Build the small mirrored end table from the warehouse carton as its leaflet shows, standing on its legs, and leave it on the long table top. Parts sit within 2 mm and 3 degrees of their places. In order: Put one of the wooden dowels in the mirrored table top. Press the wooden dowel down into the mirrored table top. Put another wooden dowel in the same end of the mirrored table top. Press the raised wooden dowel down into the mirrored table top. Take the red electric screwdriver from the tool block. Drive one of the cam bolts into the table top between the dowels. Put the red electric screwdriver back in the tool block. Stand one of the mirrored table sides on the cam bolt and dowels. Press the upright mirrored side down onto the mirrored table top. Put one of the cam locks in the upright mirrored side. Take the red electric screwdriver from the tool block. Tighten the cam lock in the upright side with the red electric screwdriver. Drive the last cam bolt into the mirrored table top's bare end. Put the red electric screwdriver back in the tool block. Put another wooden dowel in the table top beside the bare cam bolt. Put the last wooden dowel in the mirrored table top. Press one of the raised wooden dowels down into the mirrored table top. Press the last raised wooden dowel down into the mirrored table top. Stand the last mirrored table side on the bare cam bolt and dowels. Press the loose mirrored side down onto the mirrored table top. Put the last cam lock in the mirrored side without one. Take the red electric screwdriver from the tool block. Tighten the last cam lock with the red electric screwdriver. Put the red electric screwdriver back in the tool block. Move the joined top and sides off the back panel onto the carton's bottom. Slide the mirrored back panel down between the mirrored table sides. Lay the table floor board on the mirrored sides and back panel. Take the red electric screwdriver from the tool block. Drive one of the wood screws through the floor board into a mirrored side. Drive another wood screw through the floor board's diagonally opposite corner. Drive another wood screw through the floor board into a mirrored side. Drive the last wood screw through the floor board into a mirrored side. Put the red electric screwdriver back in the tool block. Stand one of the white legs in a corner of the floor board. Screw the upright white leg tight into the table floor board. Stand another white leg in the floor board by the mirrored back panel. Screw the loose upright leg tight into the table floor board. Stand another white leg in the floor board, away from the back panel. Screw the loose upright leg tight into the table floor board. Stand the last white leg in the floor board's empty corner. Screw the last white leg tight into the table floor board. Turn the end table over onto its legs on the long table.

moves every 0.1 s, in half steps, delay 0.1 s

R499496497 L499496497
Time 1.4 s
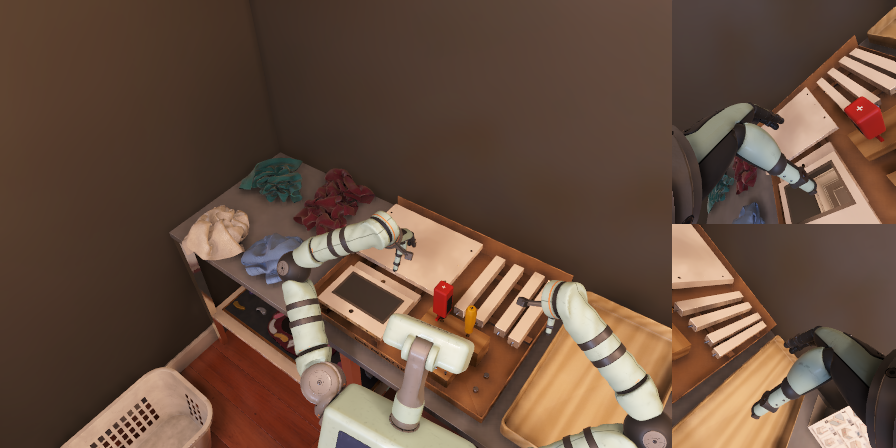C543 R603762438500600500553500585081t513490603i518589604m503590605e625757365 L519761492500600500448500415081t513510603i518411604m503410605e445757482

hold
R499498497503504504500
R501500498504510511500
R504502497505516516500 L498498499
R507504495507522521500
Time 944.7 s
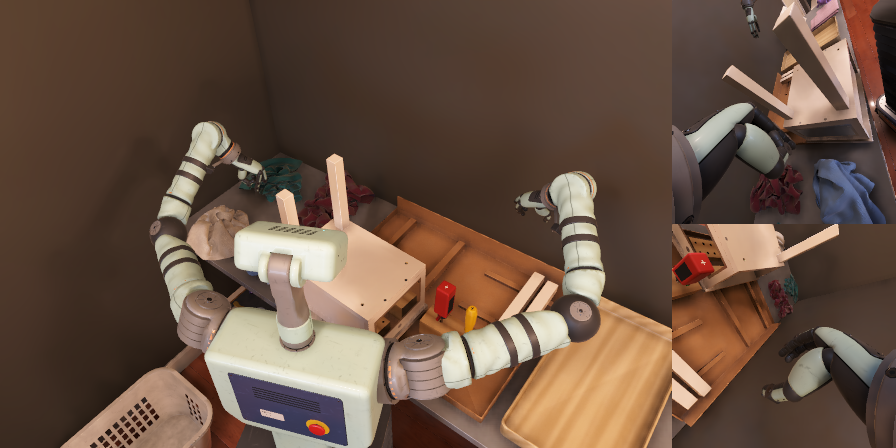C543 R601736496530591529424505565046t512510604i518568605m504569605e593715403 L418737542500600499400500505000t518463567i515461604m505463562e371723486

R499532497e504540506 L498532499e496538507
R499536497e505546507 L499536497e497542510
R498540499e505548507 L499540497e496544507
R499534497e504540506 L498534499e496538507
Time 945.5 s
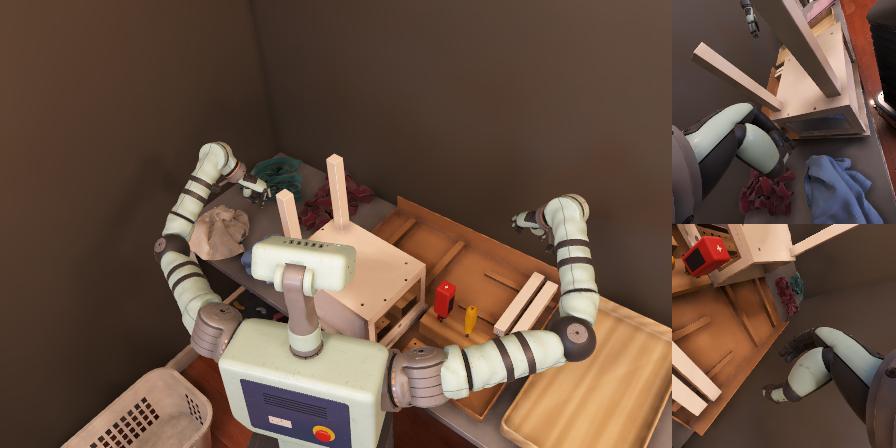C543 R602753497530591529424505565046t512510604i518568605m504569605e595733403 L418754543499600499400500505000t518463567i515461604m505463562e367740488

R499540497e505546507 L499540497e494544508
R498536499e505546507 L499538497e496544509
R499532497e506542505 L499532497e496538509
R498536495e506546505 L497536496e494542508
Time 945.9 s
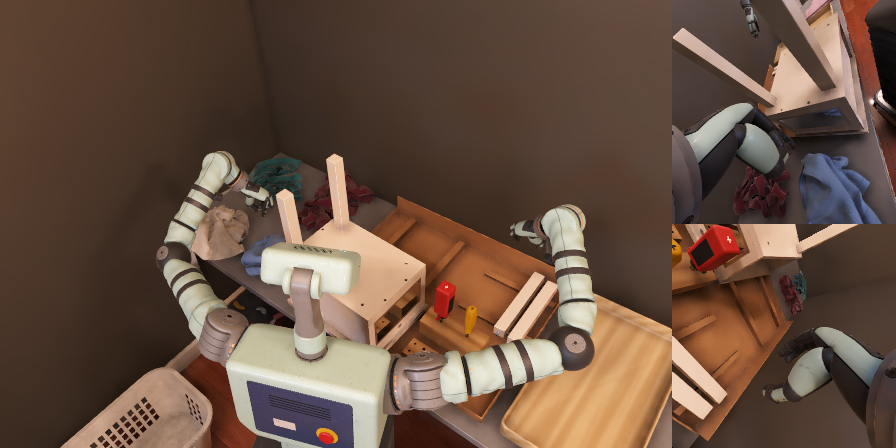C543 R602761497530591529424505565046t512510604i518568605m504569605e597742403 L418762543499600499400500505000t518463567i515461604m505463562e365749489

R498538495e506548505 L497538496e494544508
R499530497e505542507 L499530497e496538509
R497520496501500498500e505540509 L497520496e497534510
R498512495e503532508 L498512495500500500500e500524509
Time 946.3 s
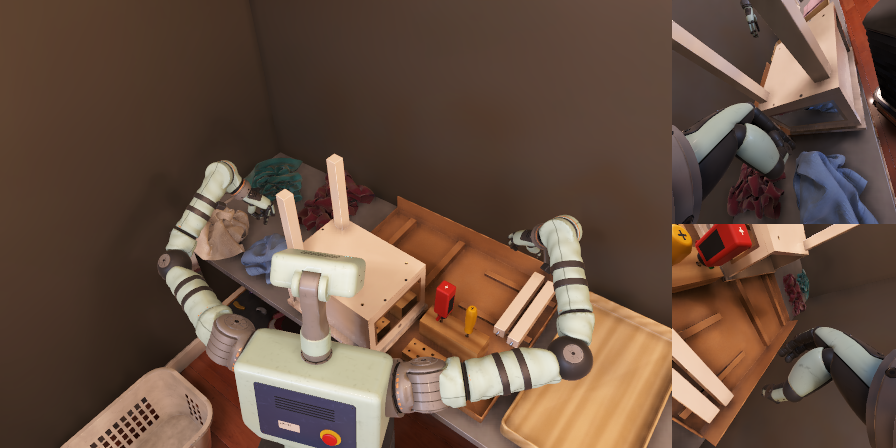C543 R601769496531590529424505565046t512510604i518568605m504569605e598753403 L418770542499600499400499505000t518463567i515461604m505463562e362759490

R498502495e502516505 L498502495
Re501508507
R498498495
L499502497500500500500
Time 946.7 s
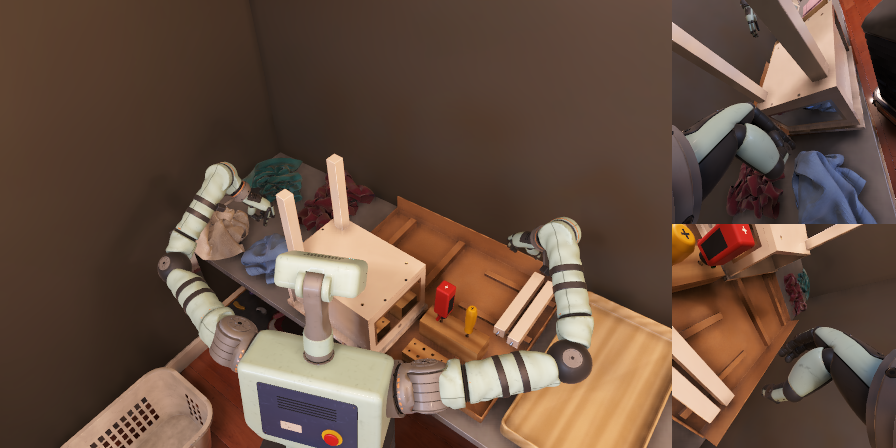C543 R601769496531590530424505565046t512510604i518568605m504569605e598755403 L418770542499600500400499505000t518463567i515461604m505463562e362759490

hold
hold
hold
hold
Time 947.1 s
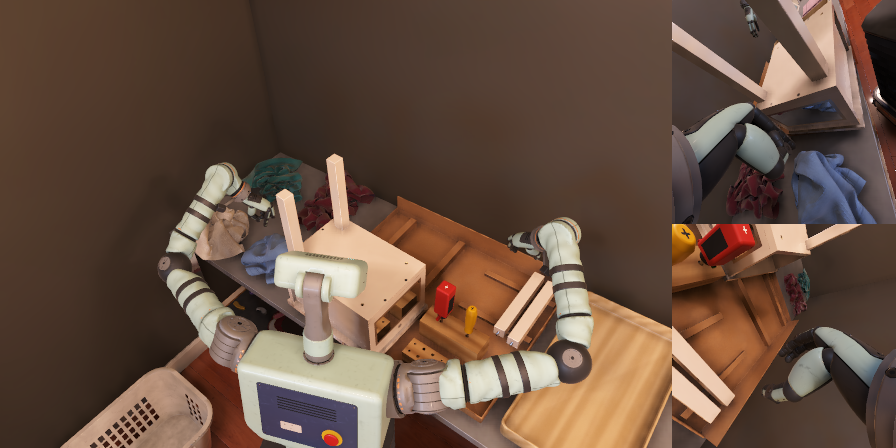C543 R601769496531590529424505565046t512510604i518568605m504569605e598755403 L418771542499600500400499505000t518463567i515461604m505463562e362760490

hold
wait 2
R504512504503500499500
R510526512504500496500
R519546521507500495500
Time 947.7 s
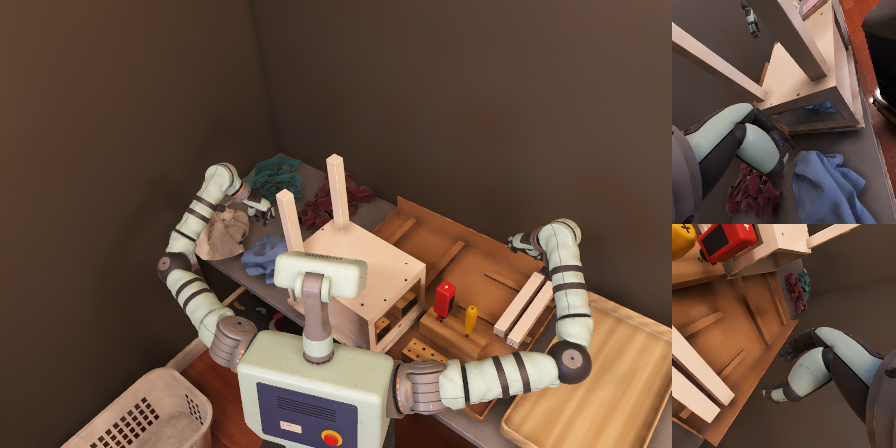C543 R602771497532590531424505565046t512510604i518568605m504569605e598756403 L418771542499600500400499505000t518463567i515461604m505463562e362760490

R526564529511498492500
R530576535512498488500
R532580538514500489500
R534582539514500489500
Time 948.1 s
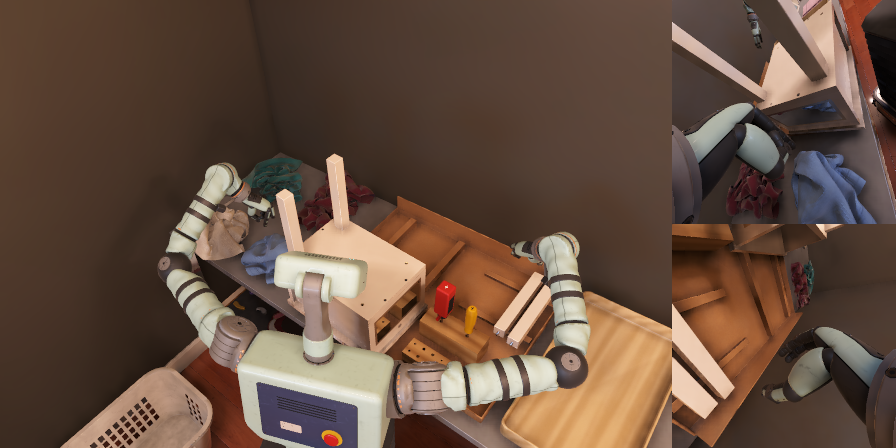C543 R608786504537585538424505564046t512510604i518568605m504569605e599763405 L418771542499600500400499505000t518463567i515461604m505463562e362760490

R532582538513500487500
R531582540513500487500
R530580539514498489500
R526574533512498490500
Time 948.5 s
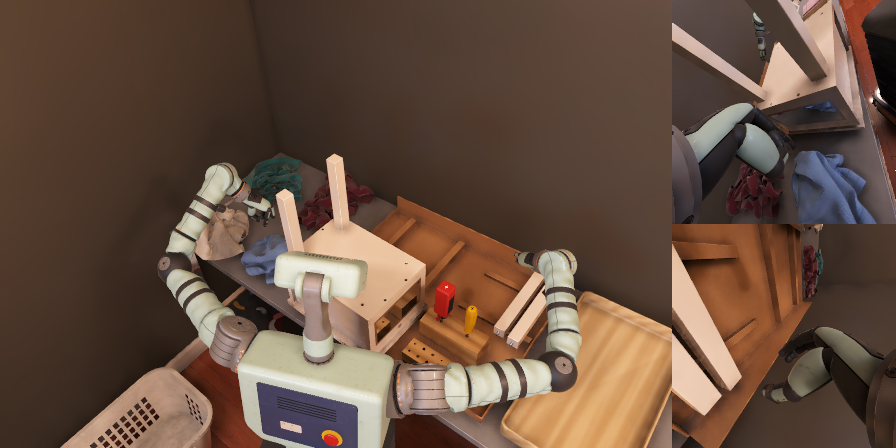C543 R616804514543578546423505564046t512510604i518568605m504569605e598777410 L418771542499600500400499505000t518463567i515461604m505463562e362760490

R522564527509500491500
R517552520
R511540514
R506526510
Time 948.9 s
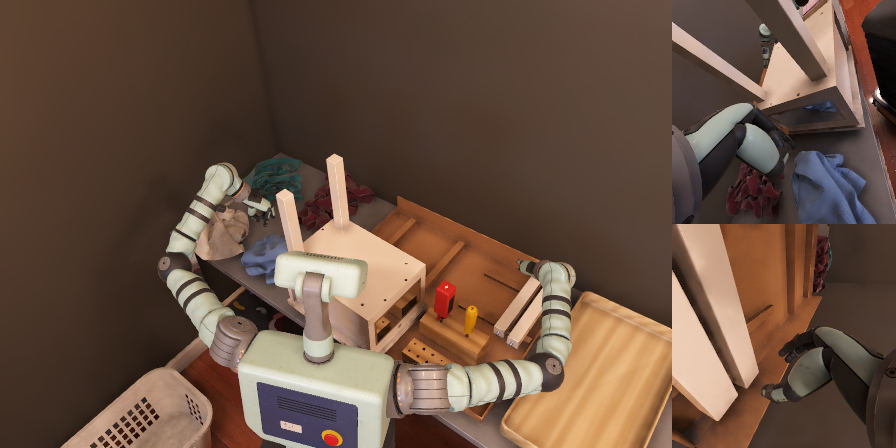C543 R621818520546573550423505564046t512510604i518568605m504569605e594787416 L418771542499600500400499505000t518463567i515461604m505463562e362760490

R504516504
hold
R499500497
hold
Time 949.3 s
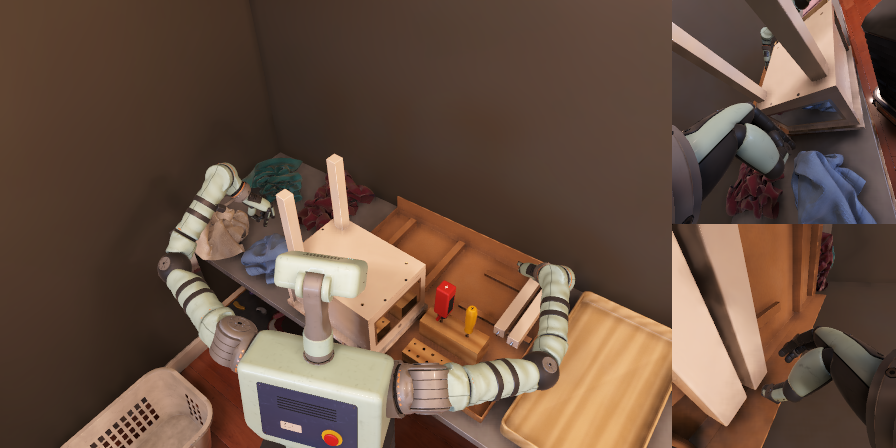C543 R622822521547573550423505564046t512510604i518568605m504569605e593790418 L418771542499600500400499505000t518463567i515461604m505463562e362760490

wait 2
R499508497
R499516497
R499514497500502500500e498504504
R499510497e499500502
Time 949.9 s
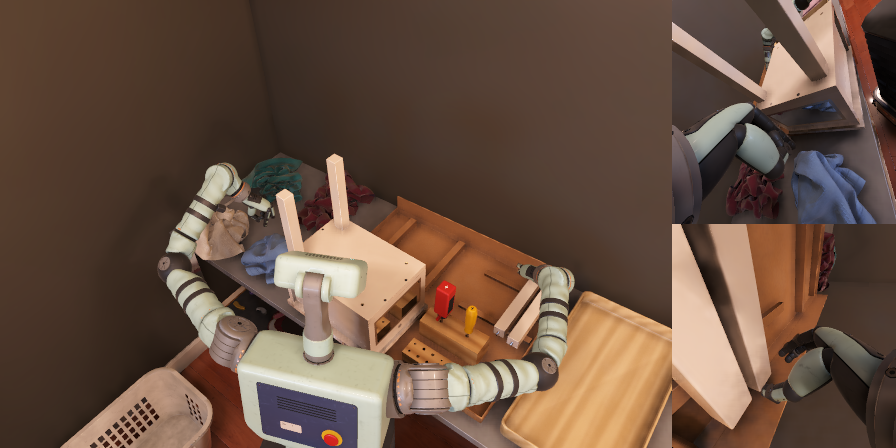C543 R622824521547573550423505564046t512510604i518568605m504569605e593791418 L418771542499600500400499505000t518463567i515461604m505463562e362760490

R499508497
R499512497
R497514496
R499514497
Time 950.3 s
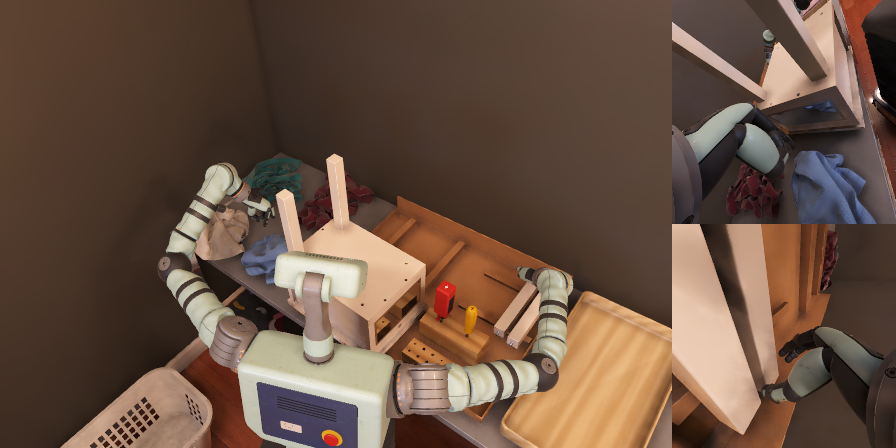C543 R622827521547573550424505565046t512510604i518568605m504569605e593791418 L418771542499600500400499505000t518463567i515461604m505463562e362760490

R498514499
R498514499
R496512498
R496510498
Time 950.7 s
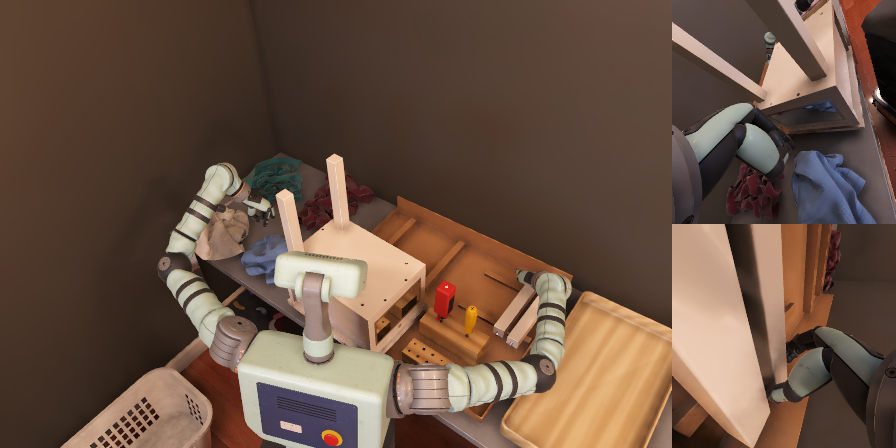C543 R622831521547573549424505565046t512510604i518568605m504569605e592793419 L418771542499600500400499505000t518463567i515461604m505463562e362760490

R498504499t501500500
hold
hold
hold
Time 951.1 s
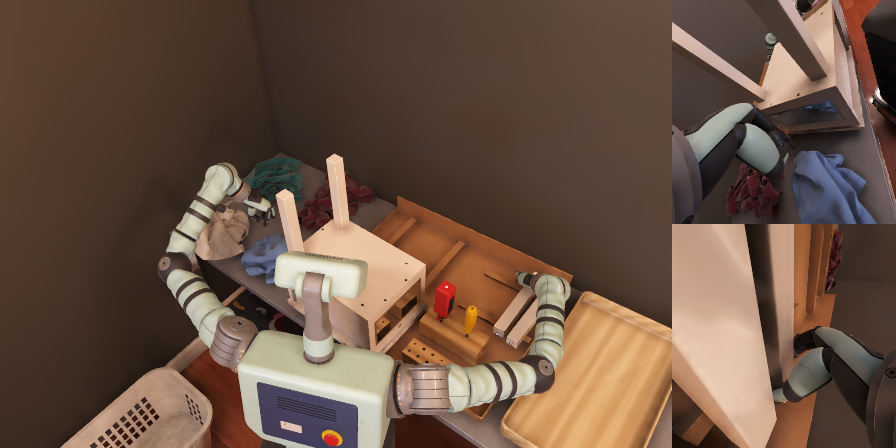C543 R622833521547573549424505565046t513510604i518568605m504569605e591794419 L418771542499600500400499505000t518463567i515461604m505463562e362760490

hold
hold
Rt501501501
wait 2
Rt500499500i500495500m500495500
hold
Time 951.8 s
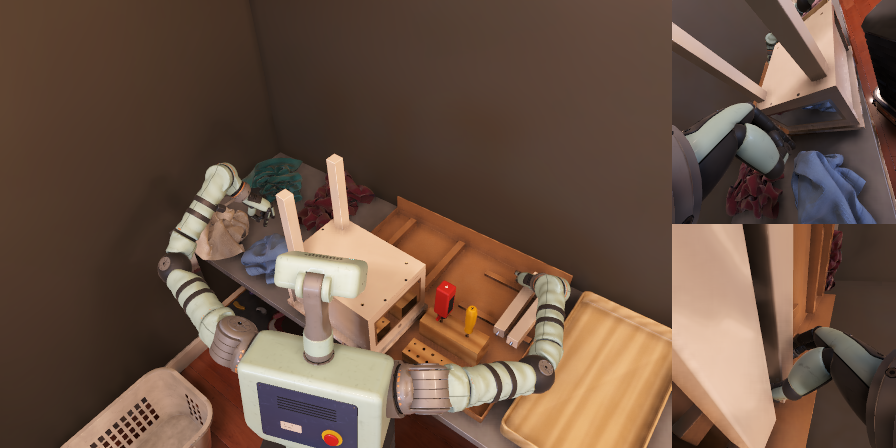C543 R622833521547573549424505565046t513510605i518568605m504569605e591794419 L418771542499600500400499505000t518463567i515461604m505463562e362760490

Ri500495500m500495500
Rt500499499i500495500m500495500
Ri500495500m500495500
Ri500495500m500495500
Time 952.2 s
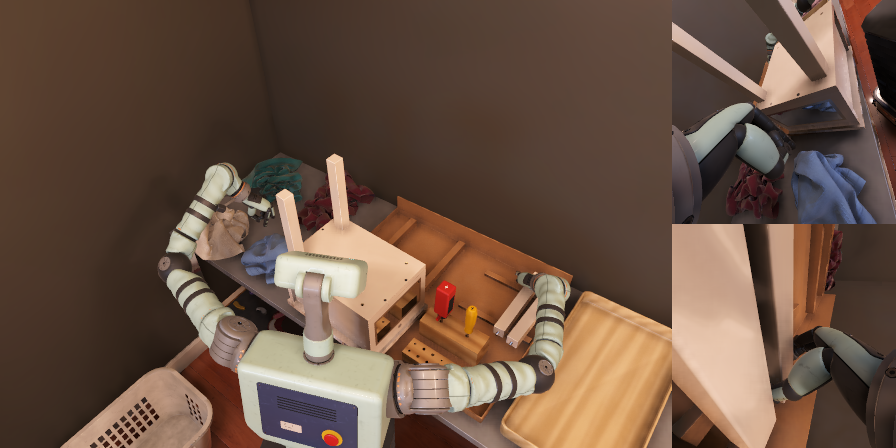C543 R622833521547573549424505565041t513509605i518562605m504563605e591794419 L418771542499600500400499505000t518463567i515461604m505463562e362760490

Ri500495500m500495500
Ri500495500m500495500
Ri500495500m500495500
Ri500495500m500495500
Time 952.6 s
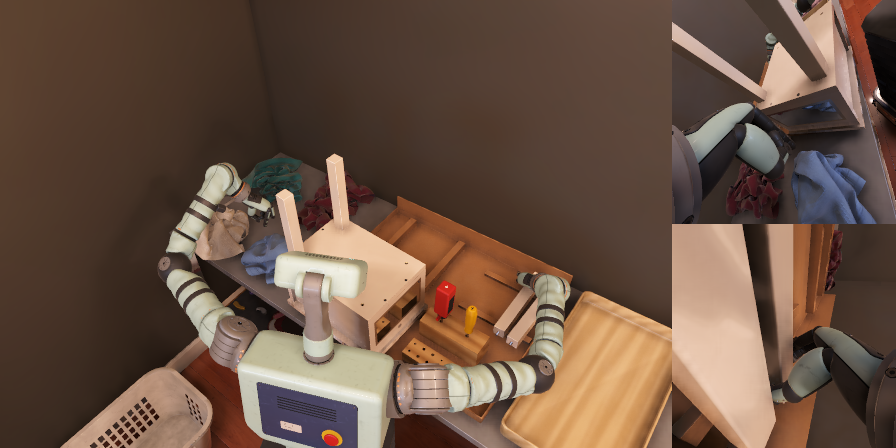C543 R622833521547573549424505565035t513509604i518556605m504557605e591794419 L418771542499600500400499505000t518463567i515461604m505463562e362760490

Ri500495500m500495500
Ri500500499m500495500
Rt500504501i500499500m499500500
R499496497t500510500i500496499m500500499
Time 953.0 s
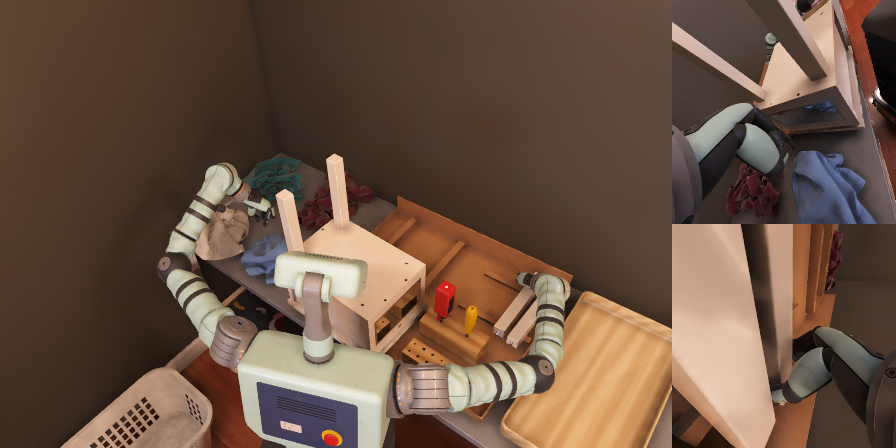C543 R622833521547573549424505565032t513507604i518552606m504551606e591794419 L418771542499600500400499505000t518463567i515461604m505463562e362760490

Rt500515499i500493498m500498498
Rt500516498i499491497m500496498
Rt500514498m500495498
hold
hold
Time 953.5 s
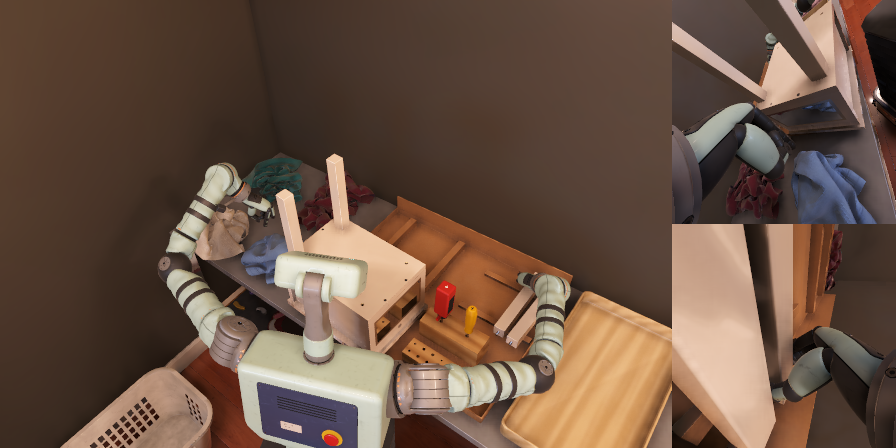C543 R622833521547573549424505565029t513510604i517552605m503552605e591794419 L418771542499600500400499505000t518463567i515461604m505463562e362760490

R497488496
R496478496
R496470494
R493460492
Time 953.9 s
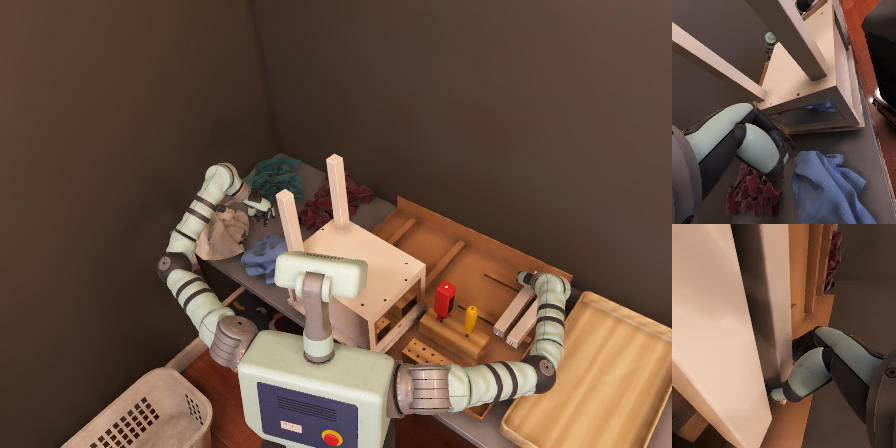C543 R622831521547573549424505565029t513510604i517552605m503552605e592793418 L418771542499600500400499505000t518463567i515461604m505463562e362760490

R490448488
R487438485498500504500
R484428479495500506500
R481422475488498510500
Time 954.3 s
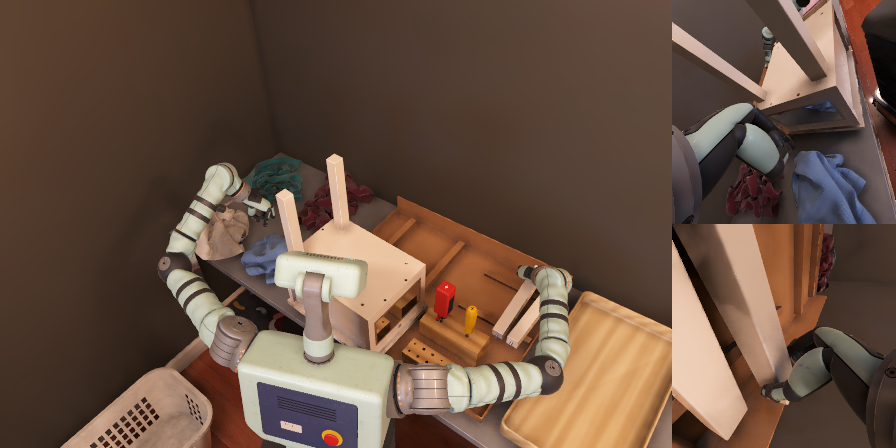C543 R620821519546574549424505565029t513510604i517552605m503552605e595788415 L418771542499600500400499505000t518463567i515461604m505463562e362760490

R477422471484498514500
R473424469479500519500
R472426466478504522500
R469428464476510526500
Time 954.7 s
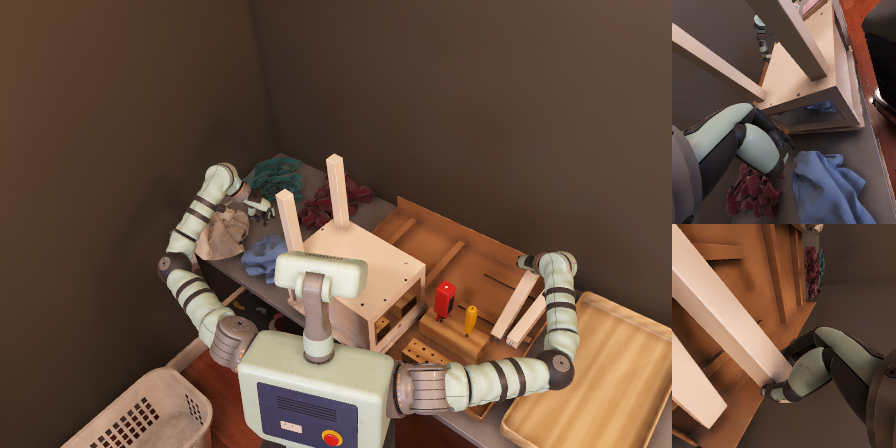C543 R614803512537585538424504564029t513510604i517552605m503552605e598774412 L418771542499600500400499505000t518463567i515461604m505463562e362760490

R466434461475522528500
R465438458477534529500
R462444455479538530500
R460450451480540532500
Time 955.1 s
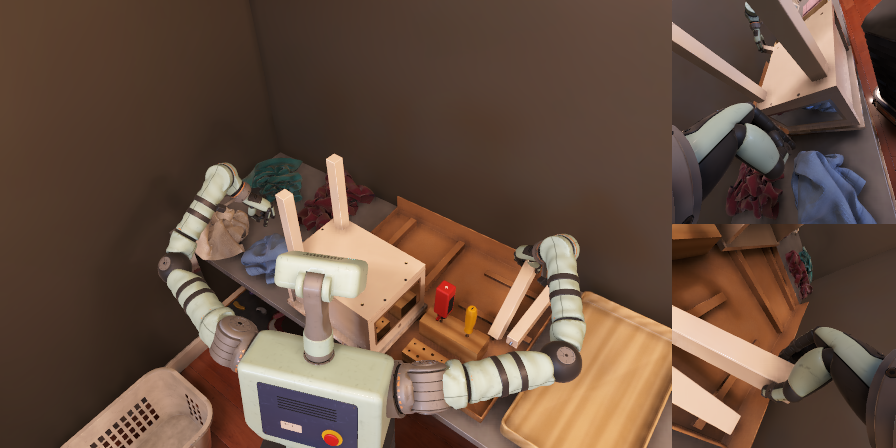C543 R607792504526595520434502575029t512510604i517552605m503552605e599766410 L418771542499600500400499505000t518463567i515461604m505463562e362760490

R458456450483540534500
R459462448487540536500
R460470449488536537500
R463476453490532533500
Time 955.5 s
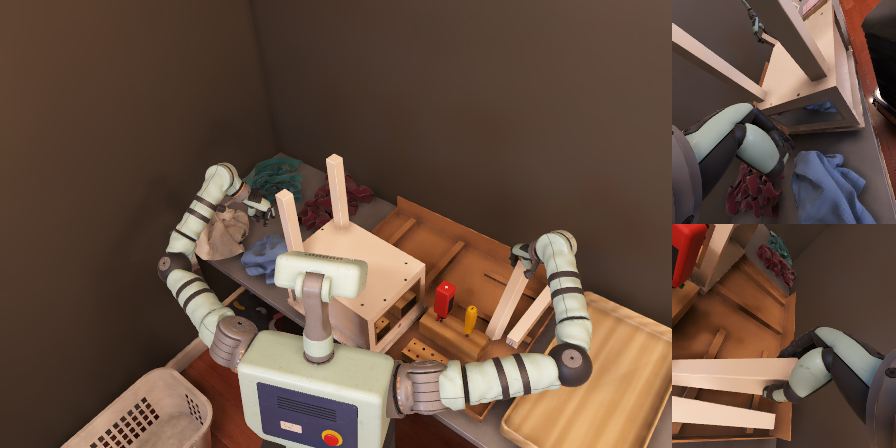C543 R598783493505600503459500591030t510510604i517552605m503552605e599755400 L418771542499600500400499505000t518463567i515461604m505463562e362760490

R472472462494524526500t504514498m500496499
R479464474496516518500
R480452486499510506500
R478444496500508496500
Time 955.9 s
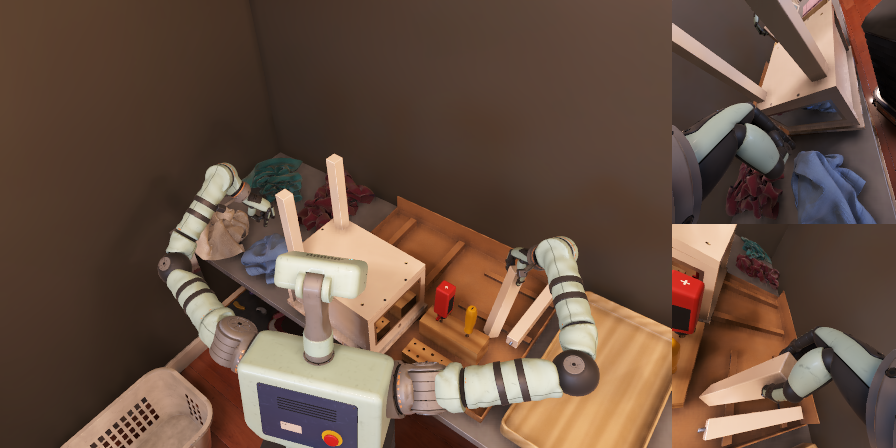C543 R591776484486599498478499598029t513510604i517552605m503552605e596746391 L418771542499600500400499505000t518463567i515461604m505463562e362760490

R471438504502506487500
R467438508504504484500
R471450508504504484500
R479464505502502487500
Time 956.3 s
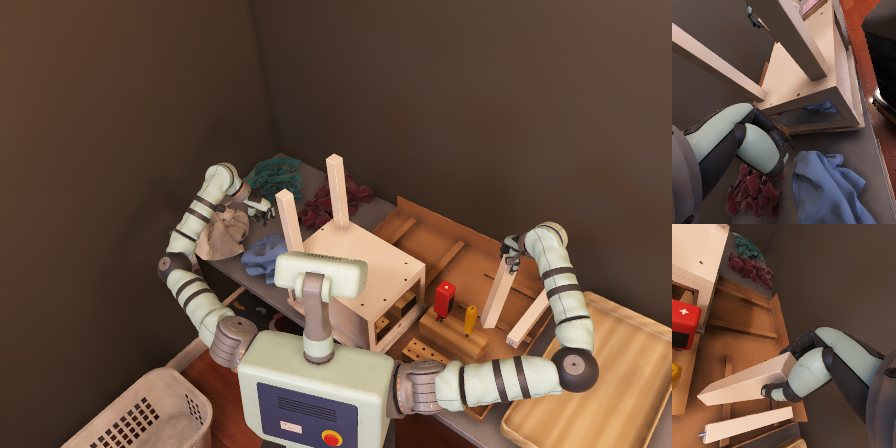C543 R586765486494600500482499598029t513510604i517552605m503552605e596746394 L418771542499600500400499505000t518463567i515461604m505463562e362760490

R488480501501500494500
hold
hold
hold
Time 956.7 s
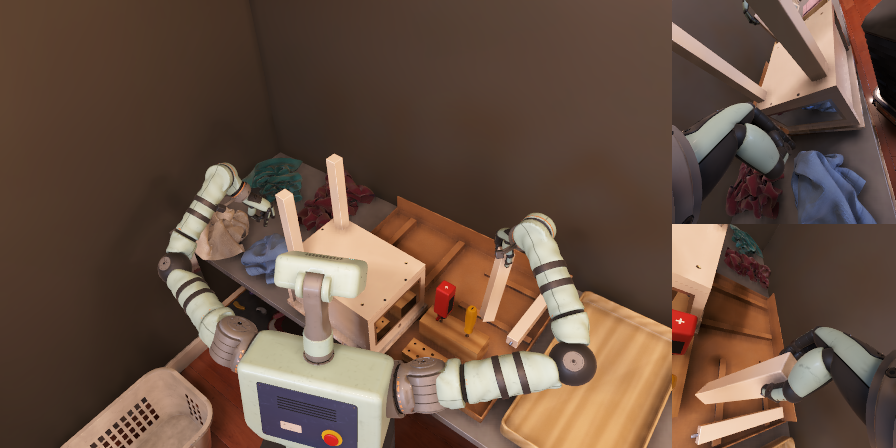C543 R583761487500600501483499599029t513510604i517552605m503552605e597747397 L418771542499600500400499505000t518463567i515461604m505463562e362760490

hold
hold
hold
R497498496t500514499i500491497
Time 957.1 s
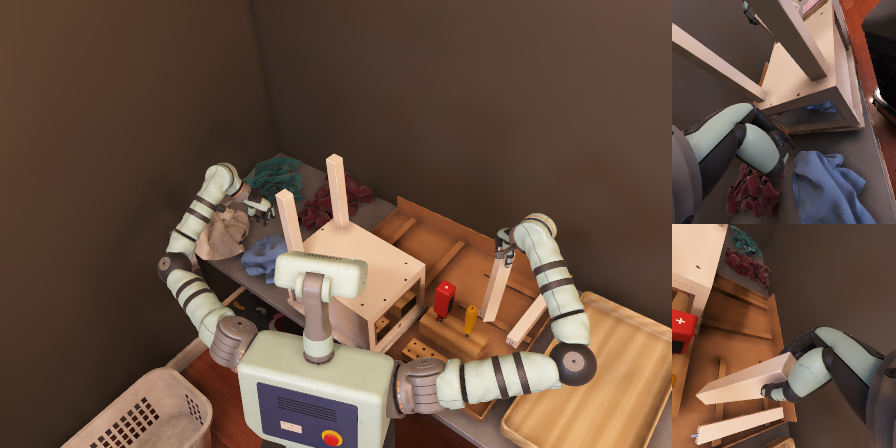C543 R583761487500600501483499599029t513510604i517552605m503552605e597747397 L418771542499600500400499505000t518463567i515461604m505463562e362760490

hold
hold
R500496496
hold
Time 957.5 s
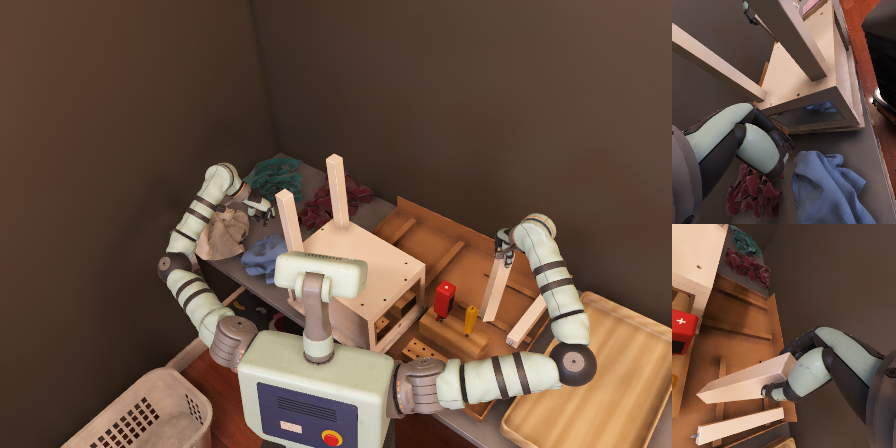C543 R583761487500600501483499599029t512510605i517552605m503552605e597747397 L418771542499600500400499505000t518463567i515461604m505463562e362760490

L499496497
R499490497e500496504 L499490497
R498480495e500488504 L499482497501500498500e504482497
R496468494e500482504 L498472495503500499500e504472496
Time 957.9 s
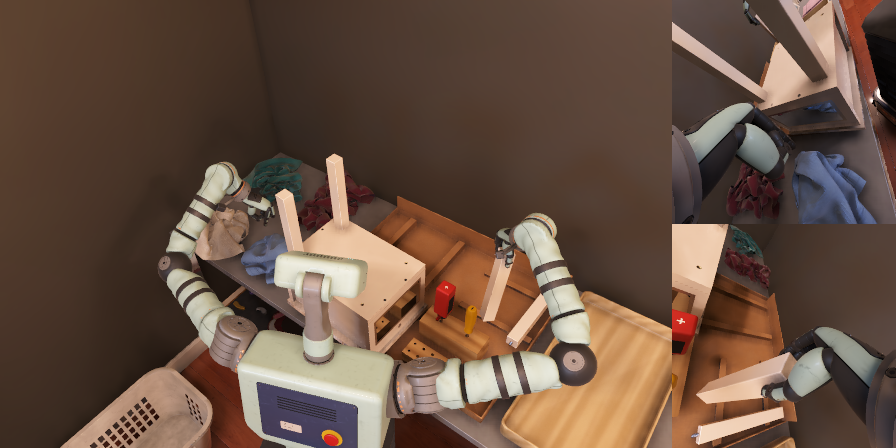C543 R583760487500600501483499599029t512510605i517552605m503552605e597746397 L418770542499600500400500505000t518463567i515461604m505463562e362759490

R496462494e499478506 L496464494e507464495
R498456495e500472509 L498458495e511458496
R499452497501500498500e498466508 L499450497e513452497
R499446497e497466510 L499446497e514452498
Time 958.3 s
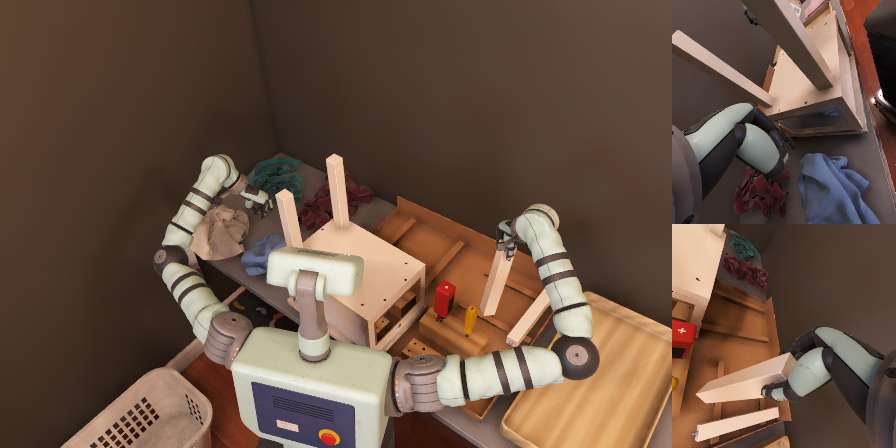C543 R583751486500600501483499599029t512510605i517552605m503552605e596740397 L418761541500600501400500505000t518463567i515461604m505463562e363751489

R499450497e497470510 L498452499e513456497
R499458497e496470507 L498460499e511462496
R498464499e497472505 L499466497e510468498
R498464499502500501500e497472505 L499466497e510466498
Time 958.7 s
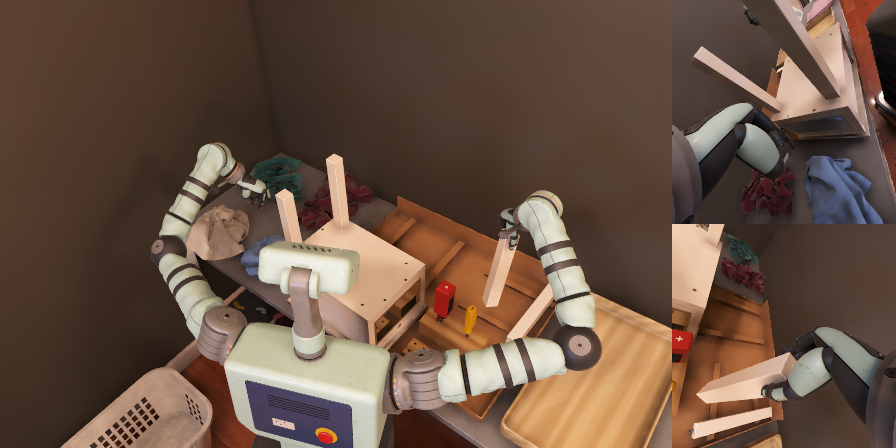C543 R583742486501600501483499599029t512510605i517552605m503552605e596732397 L418751541500600501400500505000t518463567i515461604m505463562e364741487

R499462497e497472505 L499464497e512464499
R499460497e497468505 L499462497e511464496
R499458497e496464507 L499458497e511460496
R499462497e496466504 L499462497e511462496
